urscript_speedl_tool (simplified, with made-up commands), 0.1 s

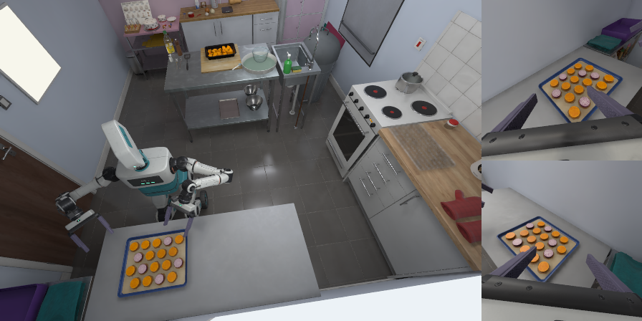R -842 1109 235, 54 60 -59, -74 0 -67, 128. L -425 1109 293, -36 60 -71, -89 0 45, 128. Base. Camera 2138, -4 83 55, 100 5 0

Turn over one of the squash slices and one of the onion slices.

right: speedl(in_tool([-0.027, -0.043, 0.060, 0.33, -0.23, 0.58]), a=5)
right: rq_move(80)
left: speedl(in_tool([-0.004, 0.025, 0.064, -0.21, 0.00, 0.16]), a=5)
left: rq_move(80)
set_base([0.000, 0.000, 0.00])
